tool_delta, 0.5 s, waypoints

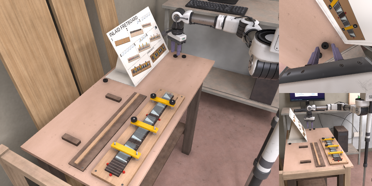R 203 715 1305, 0 100 0, -57 0 82, 39. Base. Camera 753, -1 62 79, 100 2 0

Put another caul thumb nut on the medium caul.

R499498522 B500500500
